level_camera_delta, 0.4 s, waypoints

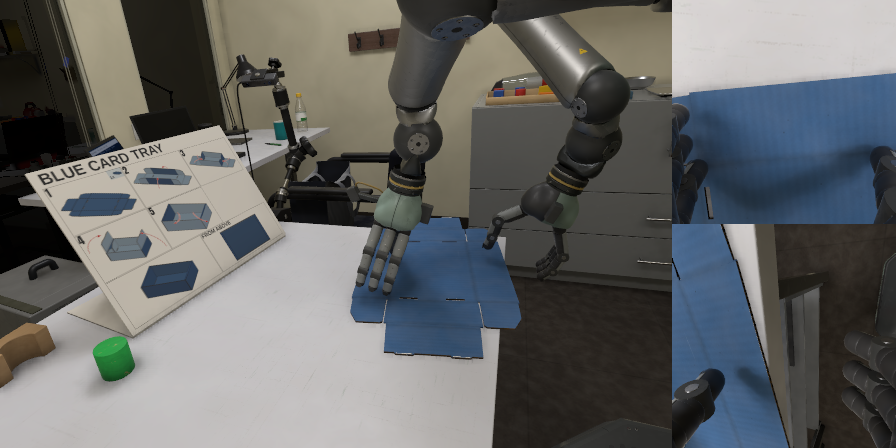R 305 371 694, -38 91 16, 85 42 -33, 86, tips 0 -53 145, 23 51 147, 0 51 147, -23 51 147. L 58 356 672, -26 96 7, 36 3 93, 126, tips 0 74 146, 23 -74 147, 0 -74 147, -23 -66 149. Base. Camera 1127, -3 37 93, 100 9 0

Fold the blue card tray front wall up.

R500499500500500499501t500500500 L486492504506489527500t500502499r500492498 B500500500
